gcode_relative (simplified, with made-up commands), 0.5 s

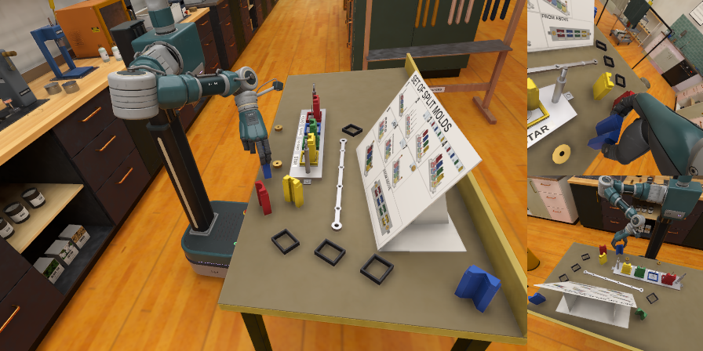R 423 -295 953, 0 0 -100, 41 -91 0, 48, tips 15 14 124, 24 77 125, 7 78 125, -10 40 59, -21 40 54. Base. Camera 674 -1013 1481, -27 73 -62, 96 23 -14

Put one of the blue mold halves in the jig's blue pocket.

G91 G1 X3.5 Y10.2 Z4.6 A0.0 B0.1 C4.0 S33.4
M100 (thumb) -1.3 -5.5 2.1
M100 (index) 0.1 1.9 1.0
M100 (middle) -0.6 1.9 0.9
M100 (ring) -0.9 1.6 -1.8
M100 (little) -0.5 1.3 -2.4
